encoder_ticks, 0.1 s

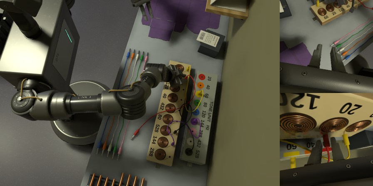R joints 98 -1 -125 81 -34 -30 -31, 695 38 64, 70 26 -67, -35 94 0, 22. L joints 106 75 -93 128 -54 10 95, 478 301 213, 39 -55 -74, -82 -57 0, 22. Torso joints 668. Base. Camera 495 -482 1138, -3 36 -93, 100 8 0
3164,2039,630,2968,1664,1712,1698,22,3259,2896,985,3500,1430,2160,3133,22,668,0,0,2048

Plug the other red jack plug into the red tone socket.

3215,2065,659,3055,1608,1695,1747,22,3259,2897,985,3502,1430,2159,3134,22,668,0,0,2048
